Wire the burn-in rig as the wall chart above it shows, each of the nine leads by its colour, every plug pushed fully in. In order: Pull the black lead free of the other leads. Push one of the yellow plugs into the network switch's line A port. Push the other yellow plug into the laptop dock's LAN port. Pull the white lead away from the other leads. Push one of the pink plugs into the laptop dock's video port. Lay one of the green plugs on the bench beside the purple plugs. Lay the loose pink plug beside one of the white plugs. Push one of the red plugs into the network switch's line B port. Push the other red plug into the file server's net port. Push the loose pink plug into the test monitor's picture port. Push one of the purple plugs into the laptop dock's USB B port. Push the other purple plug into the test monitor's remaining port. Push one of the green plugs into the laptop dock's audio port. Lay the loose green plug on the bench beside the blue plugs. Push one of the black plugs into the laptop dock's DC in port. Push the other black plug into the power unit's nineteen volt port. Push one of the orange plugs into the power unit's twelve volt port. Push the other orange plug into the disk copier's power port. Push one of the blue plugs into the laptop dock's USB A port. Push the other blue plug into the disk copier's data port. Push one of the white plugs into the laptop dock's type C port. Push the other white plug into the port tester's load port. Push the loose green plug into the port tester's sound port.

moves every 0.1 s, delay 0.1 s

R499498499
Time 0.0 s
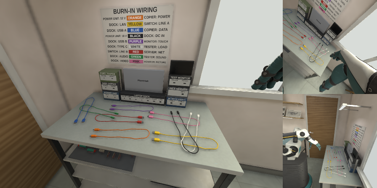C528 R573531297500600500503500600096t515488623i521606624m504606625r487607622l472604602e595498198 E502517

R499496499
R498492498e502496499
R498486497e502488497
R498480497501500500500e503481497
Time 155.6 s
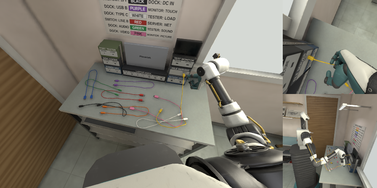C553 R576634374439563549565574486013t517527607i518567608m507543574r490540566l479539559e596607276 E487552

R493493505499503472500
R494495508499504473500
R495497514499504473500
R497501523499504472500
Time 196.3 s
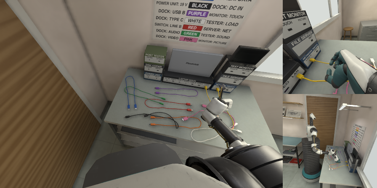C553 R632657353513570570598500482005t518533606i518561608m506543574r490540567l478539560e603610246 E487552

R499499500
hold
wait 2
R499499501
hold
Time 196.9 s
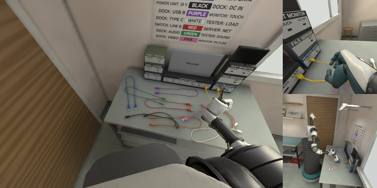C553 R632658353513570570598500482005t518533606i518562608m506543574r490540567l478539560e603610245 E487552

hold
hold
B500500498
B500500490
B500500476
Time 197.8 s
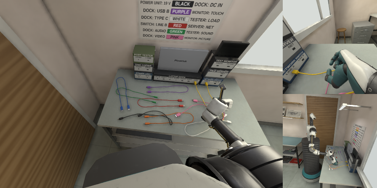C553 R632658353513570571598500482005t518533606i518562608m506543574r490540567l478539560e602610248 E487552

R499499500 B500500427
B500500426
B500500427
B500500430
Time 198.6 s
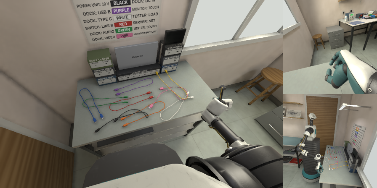C553 R632658354512569571598500482005t518533606i518562608m506543574r490540567l478539560e602610247 E487552

B500500486
hold
hold
B500500500
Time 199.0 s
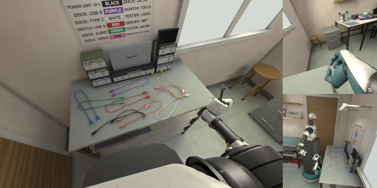C553 R632658353513569571598500482005t518533606i518562608m506543574r490540567l478539560e603610245 E487552

B494501492
B483504477
B470508460
B460510447
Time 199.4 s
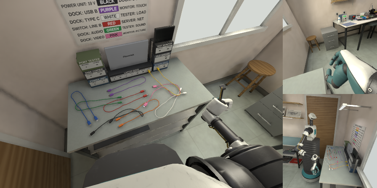C554 R632658352513570570598500482005t518533606i518562608m506543574r490540567l478539560e602610245 E487552

B452512437
B451513435
B454512439
B463510450
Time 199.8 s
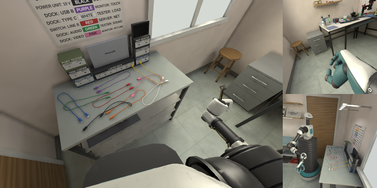C553 R631657354513569571598500482005t518533606i518562608m506543574r490540567l478539560e602610251 E487552

B475507466
B489503484
hold
hold
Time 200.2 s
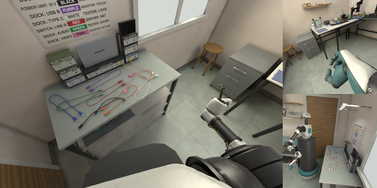C553 R632657355512569571598500482005t518533606i518562608m506543574r490540567l478539560e602611249 E487552

hold
hold
hold
hold
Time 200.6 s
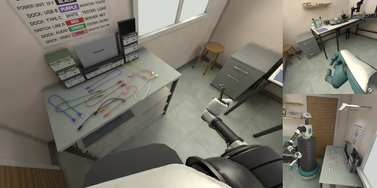C553 R632658353513570571598500482005t518533606i518562608m506543574r490540567l478539560e603610245 E487552

hold
hold
R492499503498496499500t499499500i499501500
R483498505497491499500
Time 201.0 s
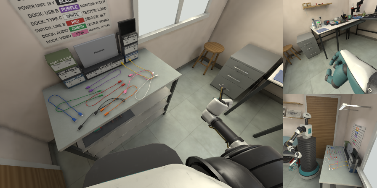C553 R632658353512570571598500483005t518533606i518562608m506543574r490540567l478539560e603610245 E487552

R473496507496485498500t500499500
R464496510494480497500
R455496513492475497500
R450496515492472497500
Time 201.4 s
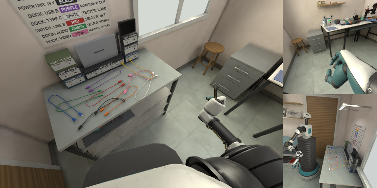C553 R619657357498575566600496507006t518532606i518562608m506543574r490540567l478539560e602611244 E487552

R447496516493471497500
R446496516493470496500
R446496516494470496500
R446496516494470496500
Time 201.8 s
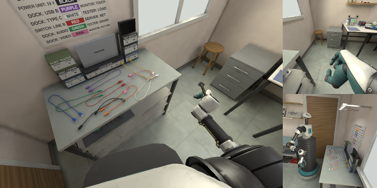C553 R596656363477582552588494548007t518532606i518563608m506543574r490540567l478539560e597616245 E487552

R446496515495470496500
R446496515496469496500
R446496515497469496500
R447497514497469497500
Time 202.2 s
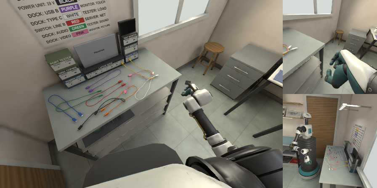C553 R573656369462587533558494581007t518532606i518563608m506543574r490540567l478539560e588622251 E487552

R447498513497469497500
R448499513498469497500
R449500513498470497500
R450500512498469497500
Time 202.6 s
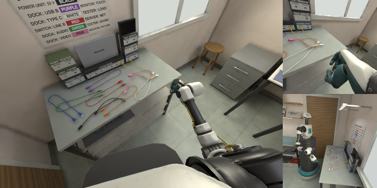C553 R551656374456589512517496598007t518532606i518563608m506543574r490540567l478539560e576626263 E487552

R452501511499469497500
R453503510499469498500
R455506508499470498500
R457508506500470498500
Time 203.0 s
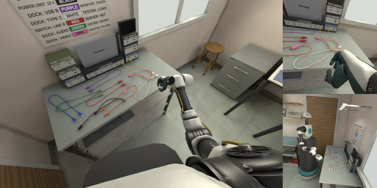C553 R530657378459591490473498596007t518532606i518563608m506543574r490540567l478539560e562625278 E487552

R461512503500470498500
R466514501500471498500
R474516498500475498500
R482515496501481498500
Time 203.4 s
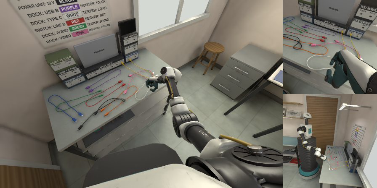C553 R515663378469591474435500576007t518532606i518563608m506543574r490540567l478539560e549618293 E487552

R488511495501486499500
R492506496500491499500
R496502497500495500500
hold
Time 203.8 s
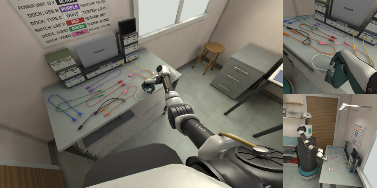C553 R511668377476592469422501563007t518532606i518563608m506543574r490540567l478539560e544612300 E487552

hold
hold
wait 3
R500498498
hold
